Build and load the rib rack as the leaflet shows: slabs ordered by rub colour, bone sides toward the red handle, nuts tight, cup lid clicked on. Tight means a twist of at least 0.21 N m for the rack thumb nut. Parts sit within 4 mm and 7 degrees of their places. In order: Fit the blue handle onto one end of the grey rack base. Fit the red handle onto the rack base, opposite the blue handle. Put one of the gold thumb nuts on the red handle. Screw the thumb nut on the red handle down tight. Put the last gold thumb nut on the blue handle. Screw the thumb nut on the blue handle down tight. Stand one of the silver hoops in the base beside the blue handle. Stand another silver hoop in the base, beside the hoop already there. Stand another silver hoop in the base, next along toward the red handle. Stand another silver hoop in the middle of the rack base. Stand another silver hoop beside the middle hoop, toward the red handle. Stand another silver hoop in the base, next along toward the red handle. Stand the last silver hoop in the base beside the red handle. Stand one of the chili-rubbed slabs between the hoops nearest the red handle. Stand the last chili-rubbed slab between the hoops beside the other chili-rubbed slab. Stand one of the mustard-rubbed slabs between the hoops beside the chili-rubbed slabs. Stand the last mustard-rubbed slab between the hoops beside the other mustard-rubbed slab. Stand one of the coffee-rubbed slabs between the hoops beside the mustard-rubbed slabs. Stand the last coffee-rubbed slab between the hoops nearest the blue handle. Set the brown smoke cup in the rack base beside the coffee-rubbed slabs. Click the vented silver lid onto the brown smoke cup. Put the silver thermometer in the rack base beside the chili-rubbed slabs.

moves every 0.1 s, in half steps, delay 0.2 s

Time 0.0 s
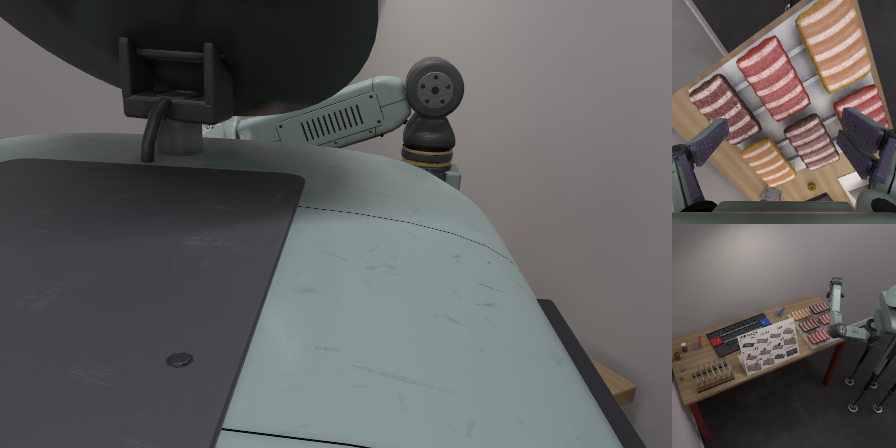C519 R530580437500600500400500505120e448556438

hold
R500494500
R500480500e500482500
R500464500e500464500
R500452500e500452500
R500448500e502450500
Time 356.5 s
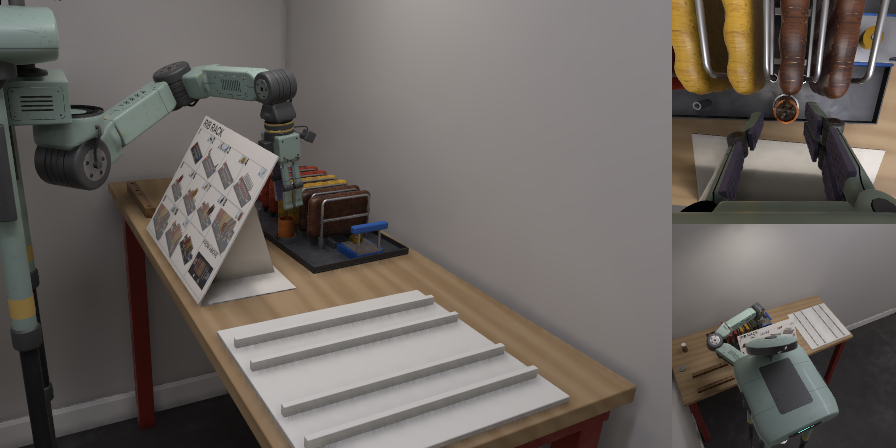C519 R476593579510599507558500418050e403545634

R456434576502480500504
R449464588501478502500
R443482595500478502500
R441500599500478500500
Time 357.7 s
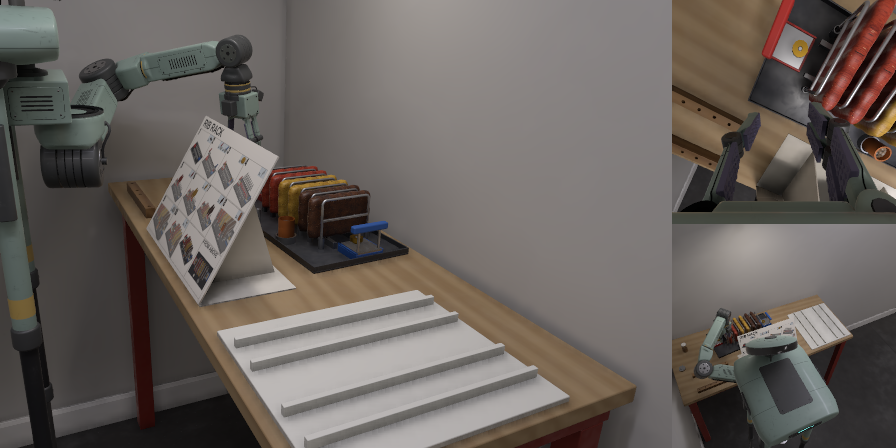C519 R443587634507599510586499448057e353549642

R446542594500486500500
R444540591500486500503
R444540593502486500500
R444540593502488500500
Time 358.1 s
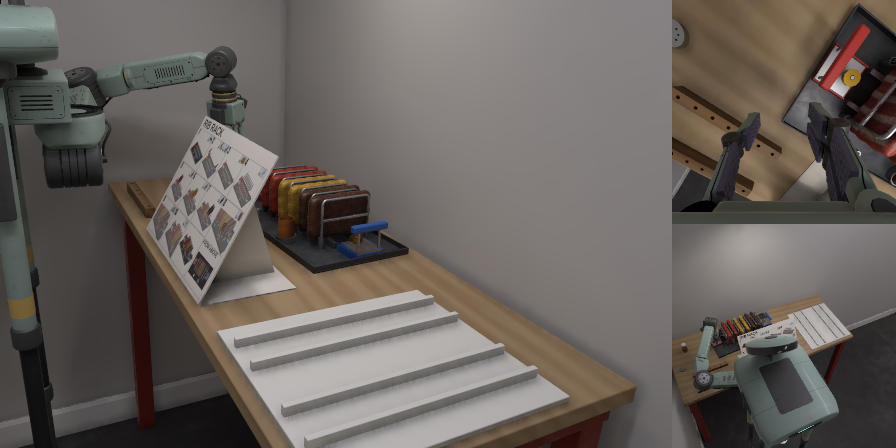C519 R431595654506599510590499457058e340556641

R446540594502486500500
R446540594502486500500
R447540590502486500500
R444540591500486500500
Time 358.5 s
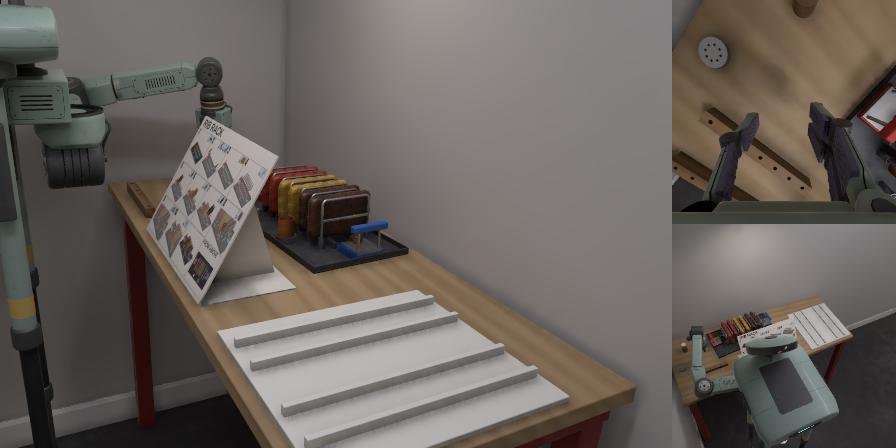C519 R420604673504599511594500466060e333561639

R447538590500486500503
R447538588502488500503
R454534577502490500500
R472520547502492500500e500520502
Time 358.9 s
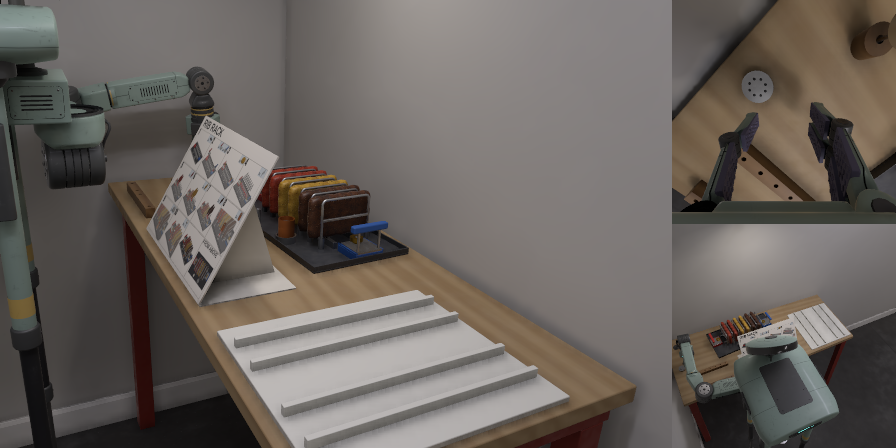C519 R407613694503599511597500476063e330566639

R492506517e503510503
hold
hold
hold
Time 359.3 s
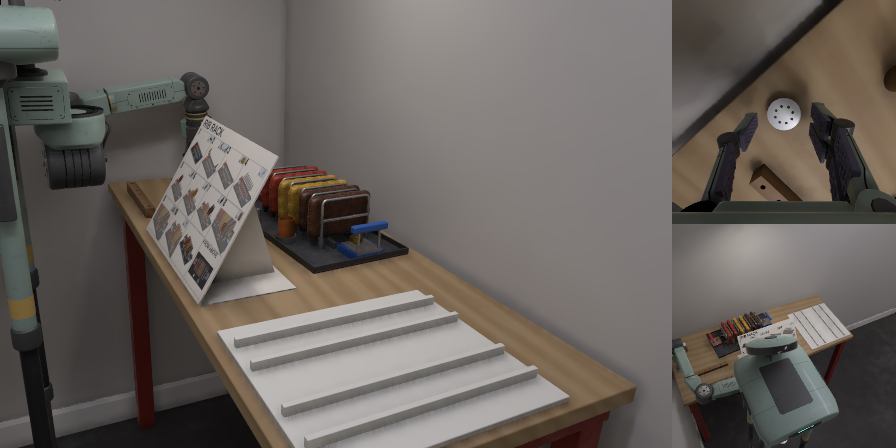C519 R405615698503599512598500479063e331568639

R500500500
R500506500
R500516502
R500524502
R500526502
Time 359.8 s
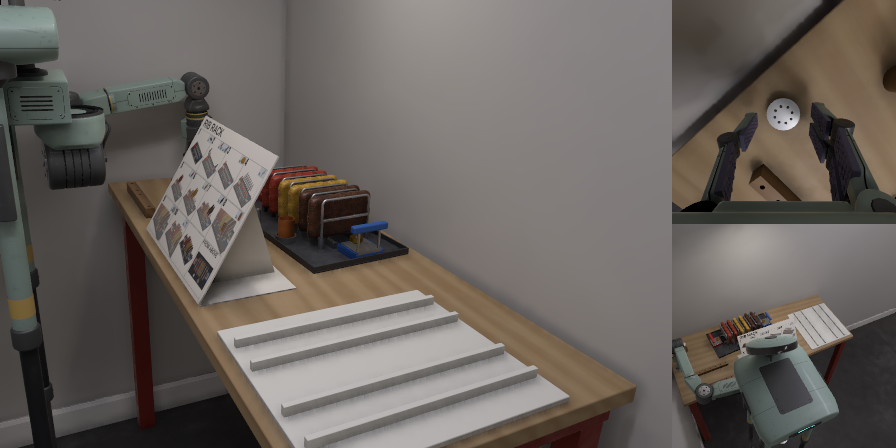C519 R405616698503599512598500479063e330569639

R500518502
R500508502
hold
hold
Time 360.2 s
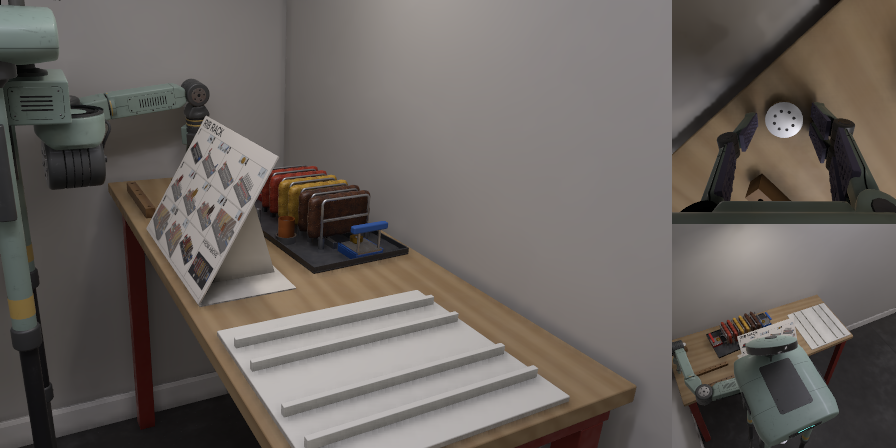C519 R404620699502599512598500479063e330571639

R500500500500500500460
R500500500500500500460
R500500500500500500460
R502500500500500500460
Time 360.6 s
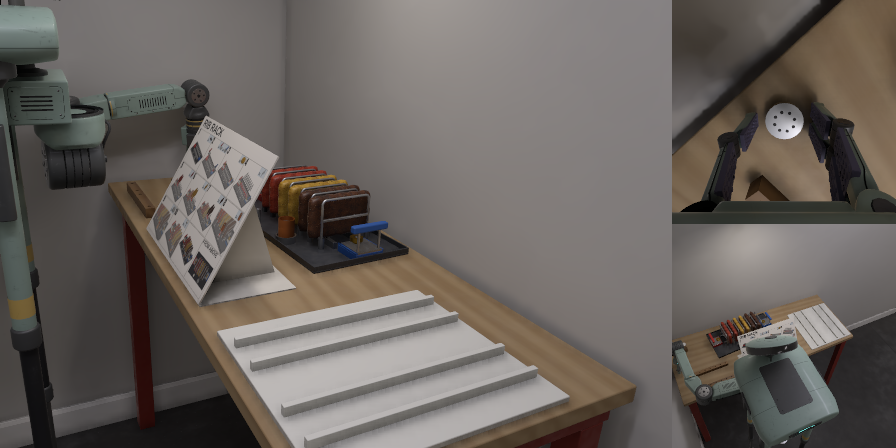C519 R404620699502599512598500479057e330571639

R502500500500500500460
R500500498500500500490
R498500500500500500490
R500500500500500500490
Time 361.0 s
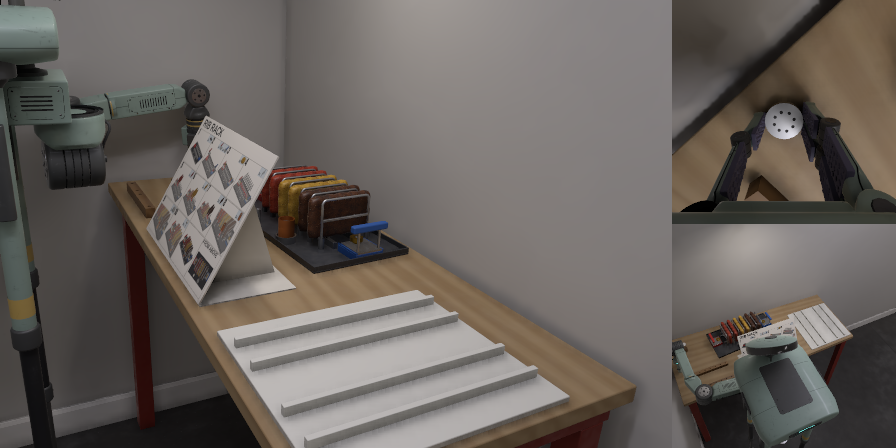C519 R405620699503599512598500479044e330571639

hold
hold
hold
hold
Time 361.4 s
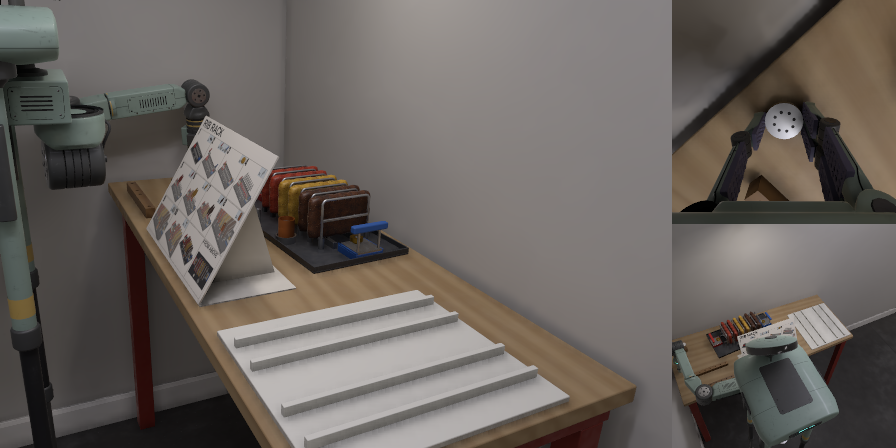C519 R405620699503599512598500479043e330571639

R500482498500502500500
R501448496500506500500
R506420483500512500500
R512406462500516500500
R520418437500518500500
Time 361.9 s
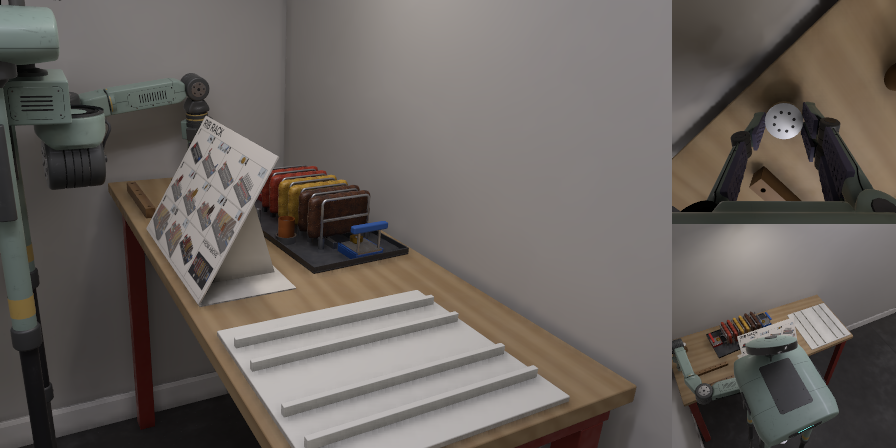C519 R405611697503599512597500474043e330566639

R527436416500520500500
R531456401498522500500
R533474393498520500500
R533490393498518501500
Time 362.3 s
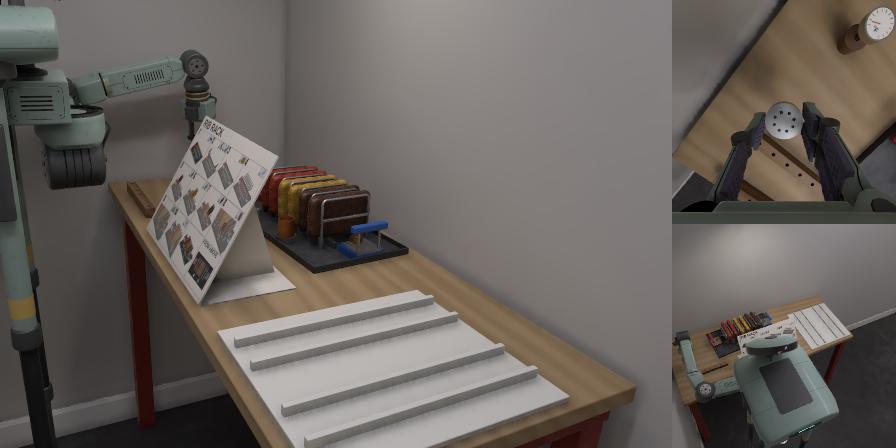C519 R410596681505599512592500461043e328559636

R535498391498518501500
R538502390498516500500
R540504390498516500500
R543506393498516500500
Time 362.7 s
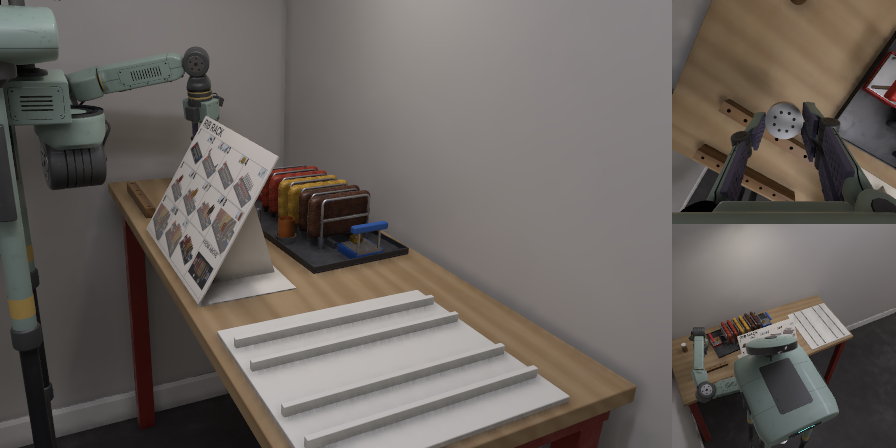C519 R418595658506599512586501449043e327557635

R549506395498516500500
R553506396498516500500
R556506400498516500500
R562506400498516500500
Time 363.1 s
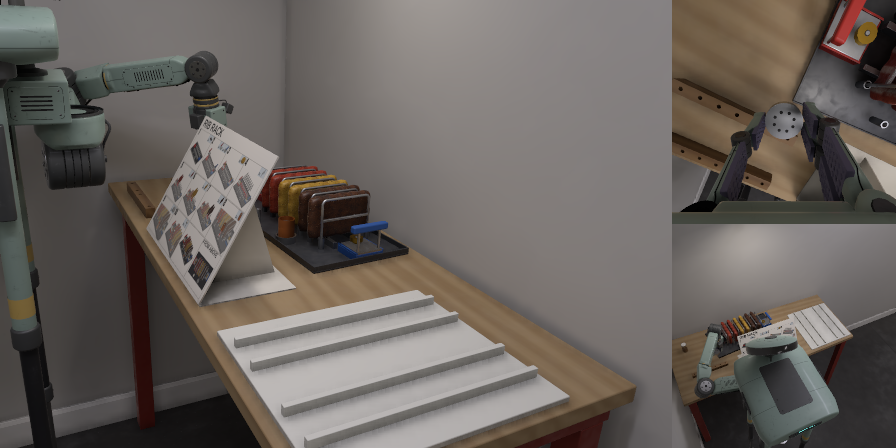C519 R429596633507599511579501439043e334553638

R567504403498516500500
R571504406498516500500
R572504409498516500500
R576506412498516500500
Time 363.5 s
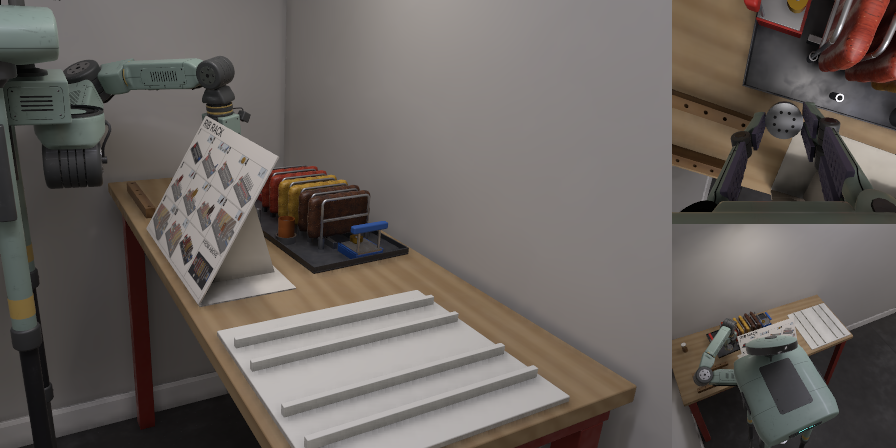C519 R441597616508599509572501431043e352548641

R579504413499516498500
R580504417499516498500
R582504419499516498500
R582504419500516500500
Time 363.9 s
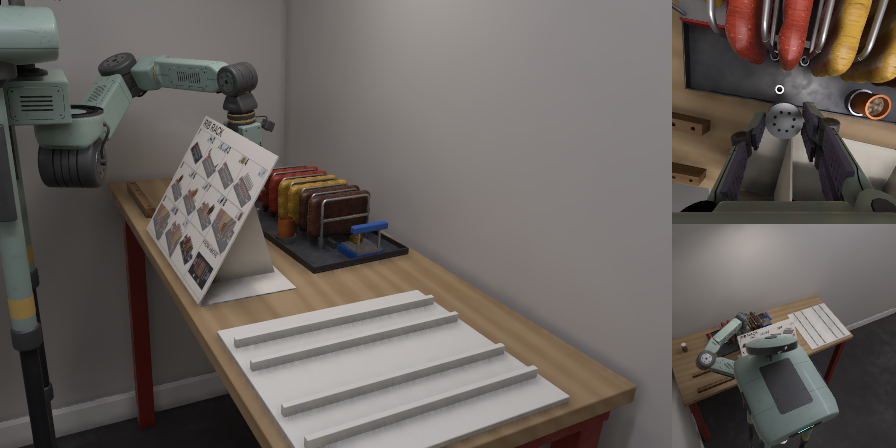C519 R457598597509599508564500423043e375543641

R582504419500516498500
R572514427500514498500
R552528447499510498500
R532530471
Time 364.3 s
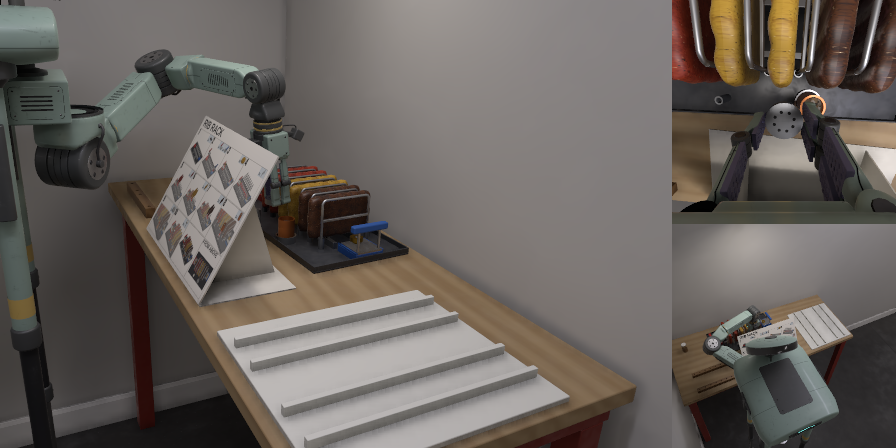C519 R473600580510599507555501416043e398541634

R513518489
hold
hold
hold
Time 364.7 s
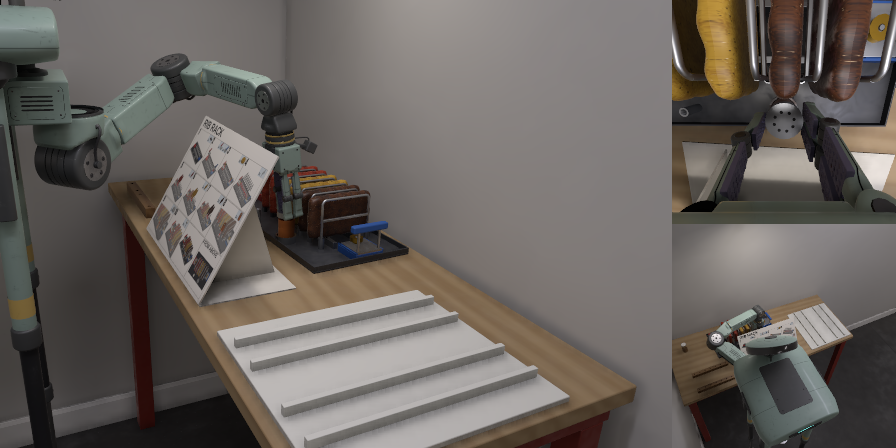C519 R477604576511599506553500415043e404542633

R500502500
R500506502
R500510502
R500512500
R500512500
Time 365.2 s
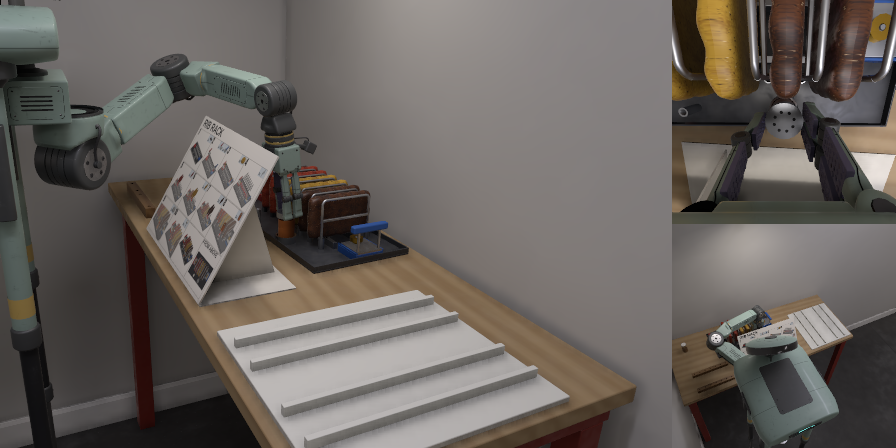C519 R477605577511599506553500415043e403543633

R500512500
R500512500
R500512500
R500512500
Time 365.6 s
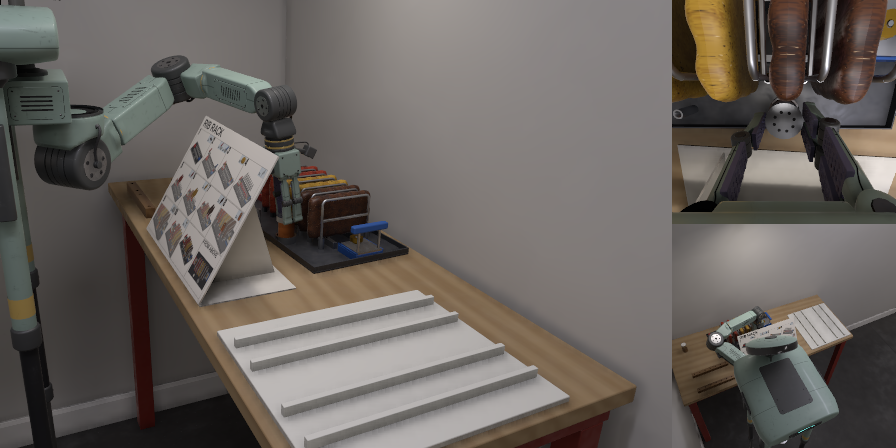C519 R477607577511599506553500415043e404544633

R500516500
R500516500
hold
R500516500500502502500
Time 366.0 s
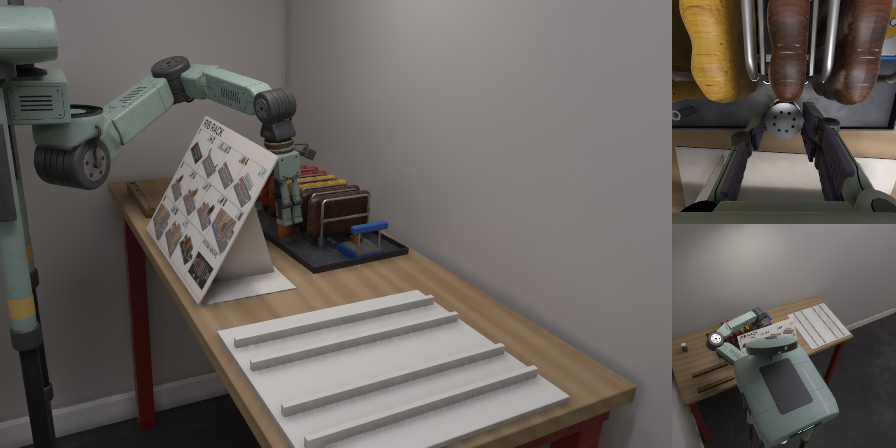C519 R477608577511599507553500415043e404544633

hold
R500516500500500502500
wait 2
R500510500
R500504500
R500496500
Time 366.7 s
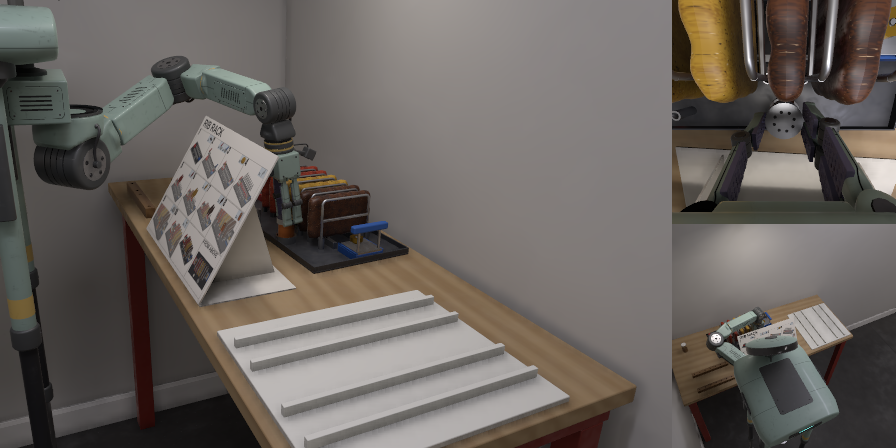C519 R477608577511599507553500415043e404544633

R500492500
R500494500
R500502500
R500506500
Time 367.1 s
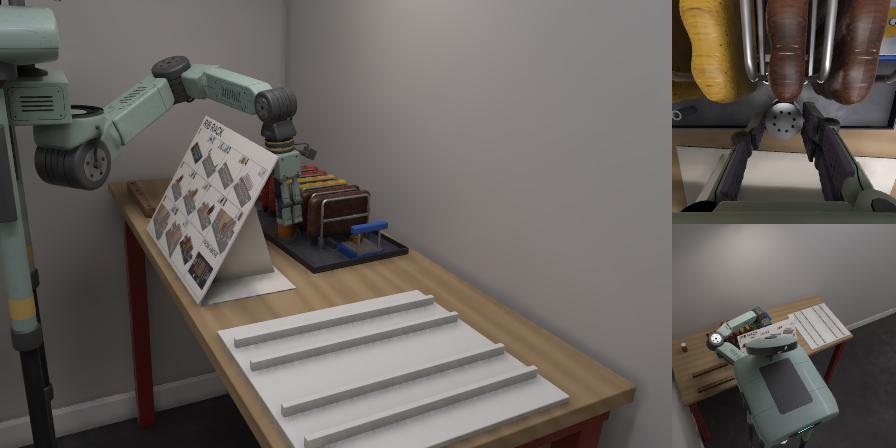C519 R477607577510599506553500415043e404543633

hold
hold
R500500500500500500514
hold
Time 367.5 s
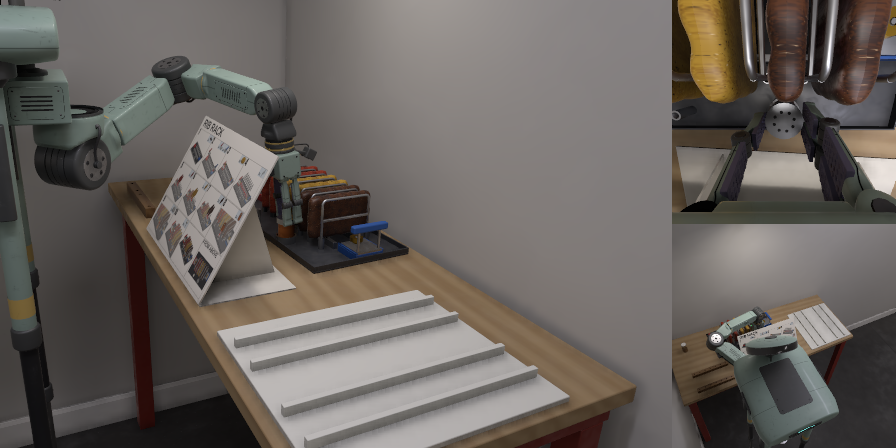C519 R477608577511599506553500415043e404544633

hold
hold
hold
hold
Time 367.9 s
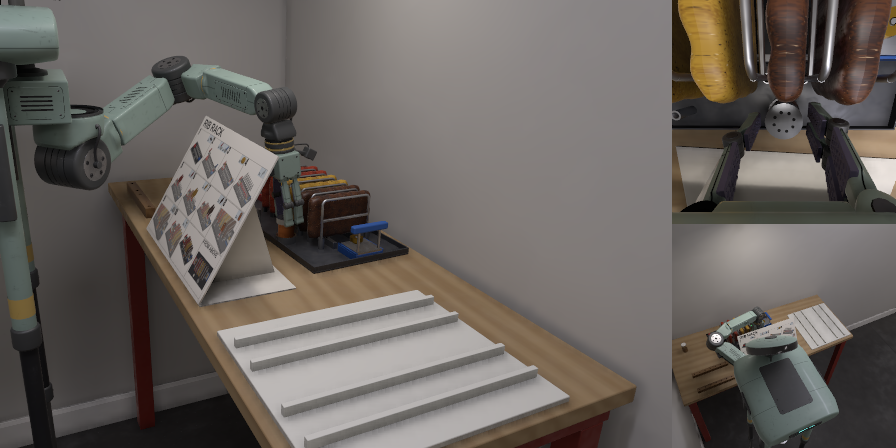C519 R477608577511599506553500415057e404544633

R500470502e503514505
R497438505e499512506
R486422523500502502500e478492507
R474420547e456484512
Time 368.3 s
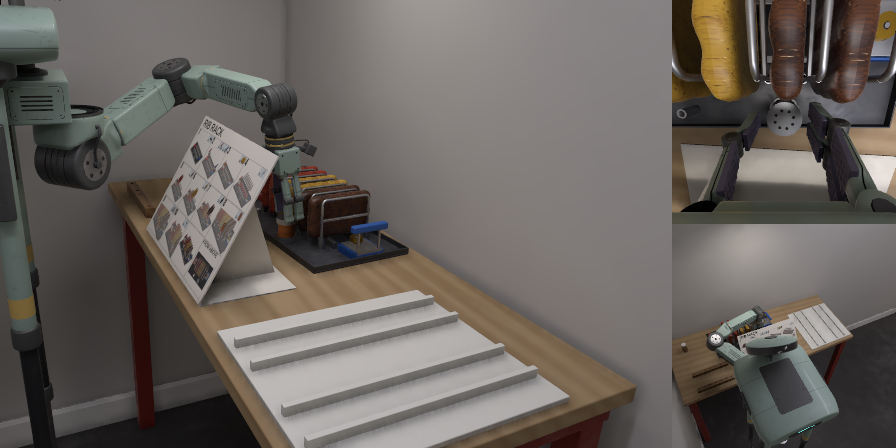C519 R477600577511599506552500415057e404545634

R460438570497502503500e435492521
R452462585497502503500e423506528
R448482592499502504500
R445492596499502504500
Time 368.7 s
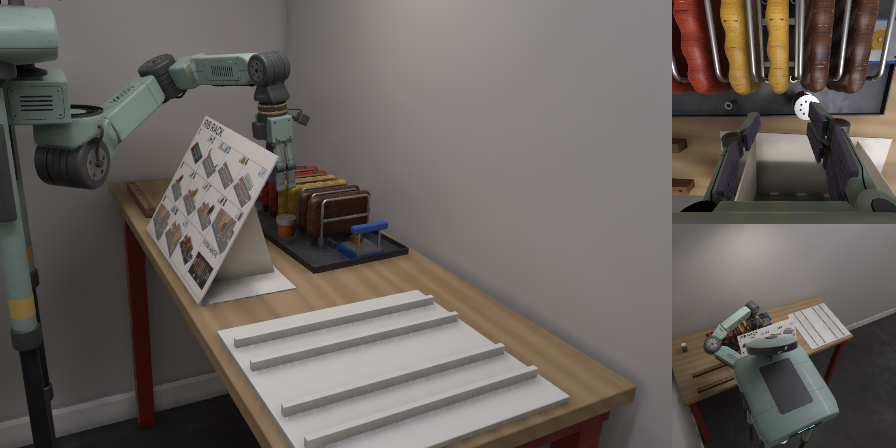C519 R470589590509599505551499414057e391544638

R447500596
R450504595499500504497
R451506597
R455504600499502504500
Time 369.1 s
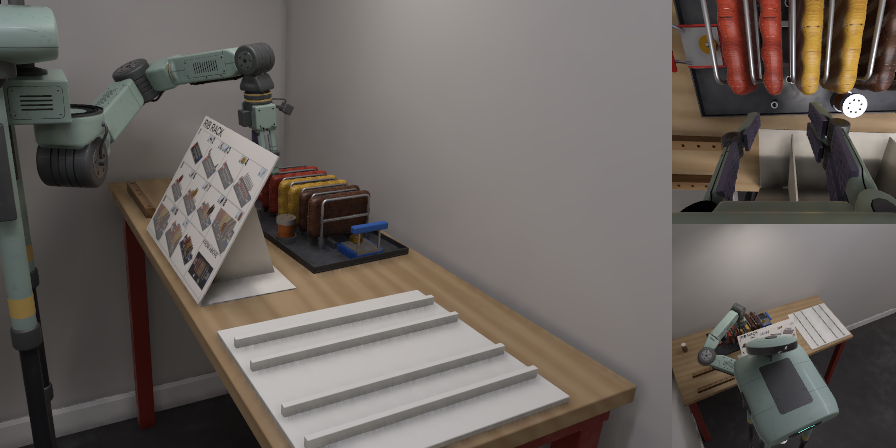C519 R459588610507600503550499414057e374549643

R461504600e437498497
R464504602e444490492
R469502601501500502500
R474504605499502504500
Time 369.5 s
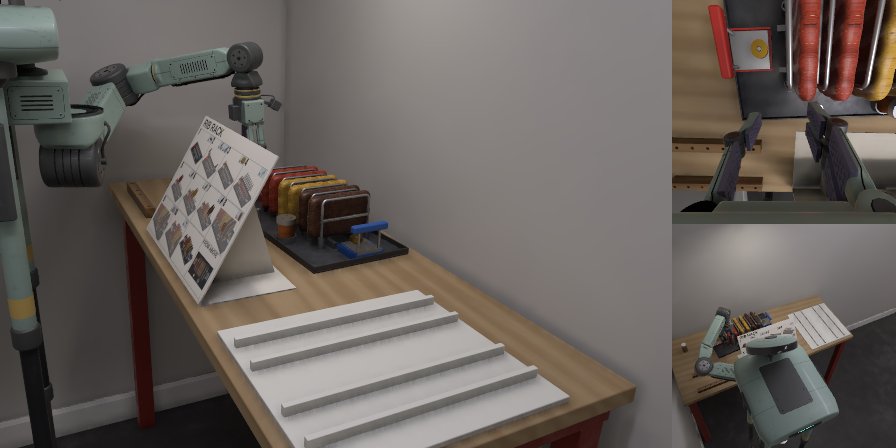C519 R450589632506600502549499413054e360550643

R480504606
R484504605500502502500e495492497
R490504605501502502500e503480495
R493504610e516490500
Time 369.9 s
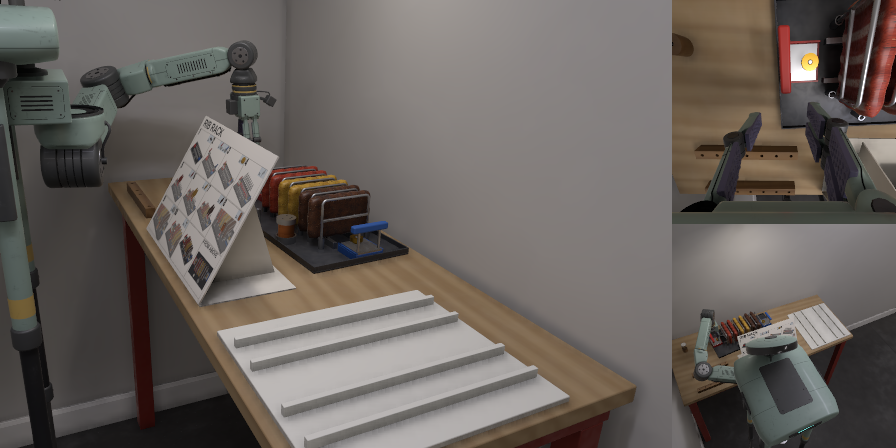C519 R445589654504600501548499412054e356552643

R498504609501500502500e528500503
R502504610e542506506
R504504610501502502500
R503508606
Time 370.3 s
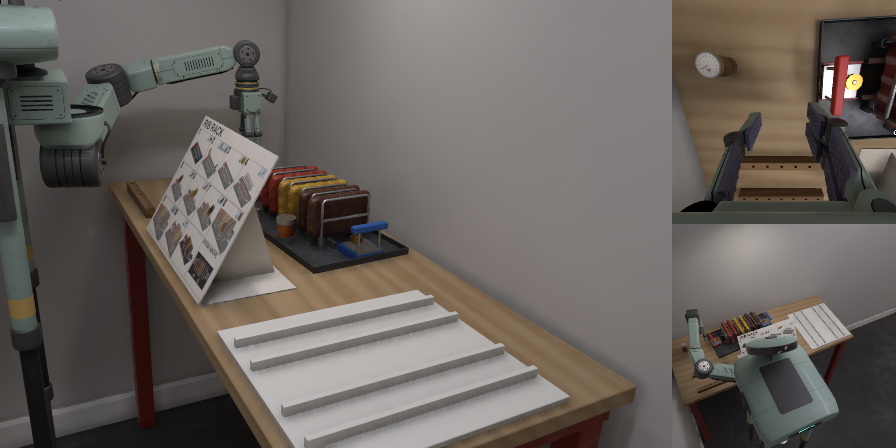C519 R444590677502600500548499412054e362551644

R502520599501502502500
R503532587
R505546561
R503552536502500500500
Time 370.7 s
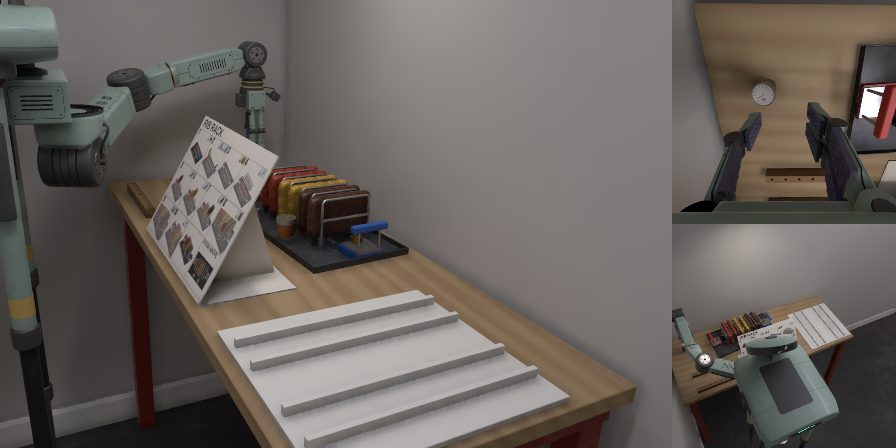C519 R444594698500600499546499411054e375554645

R502536515
hold
hold
hold
